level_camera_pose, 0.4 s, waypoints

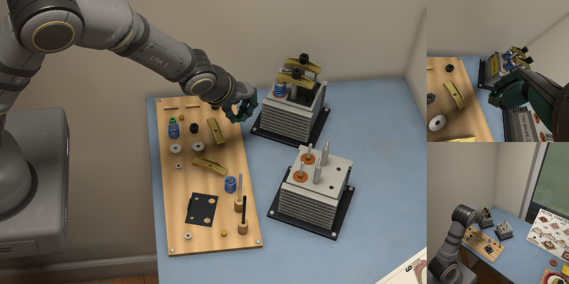R 50 976 883, 0 100 0, 83 0 56, 7, tips 13 30 104, 20 50 105, 6 48 105. Base. Camera 1071, 0 77 64, 100 0 0
R512744471500600500583500556007t500500500i500500500m500500500 B500500500

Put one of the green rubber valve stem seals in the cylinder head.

R543726446501600500581499559000t501508498i499497499m500496498
